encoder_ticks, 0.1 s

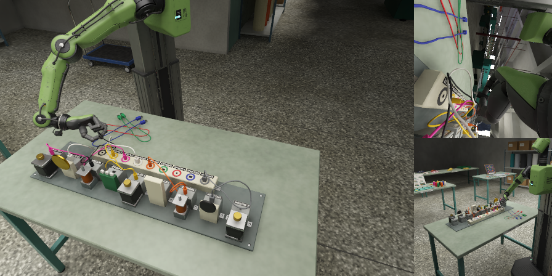R joints -47 62 47 93 -28, 191 -535 128, 90 10 -43, -3 98 17, 2, tips 18 34 106, 18 57 108, 7 46 62, -10 43 55. Torso joints 800. Base. Camera 1028 -827 796, -51 56 -66, 74 67 -1
1508,2754,2582,3102,1729,2,18,34,106,18,57,108,7,46,62,-10,43,55,800,0,0,2048

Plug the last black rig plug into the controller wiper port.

1520,2733,2565,3054,1636,0,18,40,102,20,51,104,7,46,62,-10,43,55,800,0,0,2048
